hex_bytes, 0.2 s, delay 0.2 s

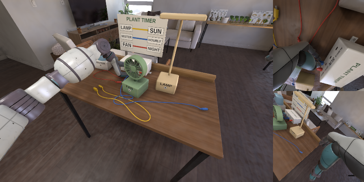R 421 138 250, 0 100 0, 7 0 100, 119, tips 21 -14 152, 30 130 154, 6 130 155. L -33 394 682, 88 29 37, 16 -93 33, 0, tips 22 -60 151, 30 -85 158, 9 -54 93. Base. Camera 452, 0 66 75, 100 0 0

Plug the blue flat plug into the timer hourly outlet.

80080080080080080000080080080080080080080080080081980D813800800800FFF800800800800800800800800800800800800
